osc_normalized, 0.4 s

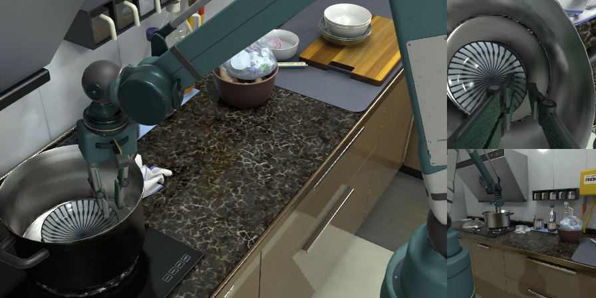R 678 -328 155, 8 2 -100, -96 -27 -8, 25. Camera 620 705 1099, -15 -77 -62, -98 20 -1

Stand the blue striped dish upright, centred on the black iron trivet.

[-0.046, 0.037, 0.514, 0.000, 0.000, 0.000, 0.69]
